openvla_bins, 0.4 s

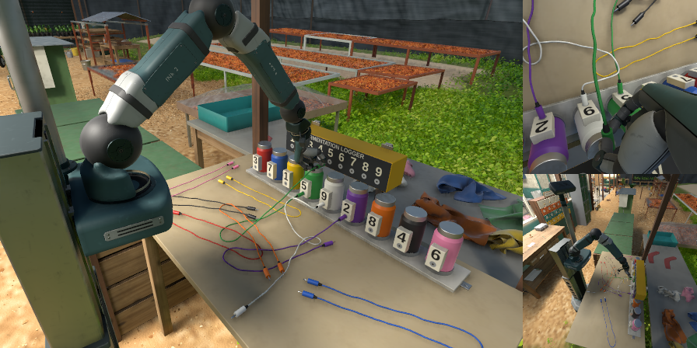R 202 -25 1065, 83 50 26, -50 43 75, 0, tips 19 34 107, 18 58 109, 6 40 64. Base. Camera 1540, 0 -89 -46

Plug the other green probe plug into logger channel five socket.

131 127 130 126 127 128 0 128 128 128 128 128 128 128 128 128 128 128 128
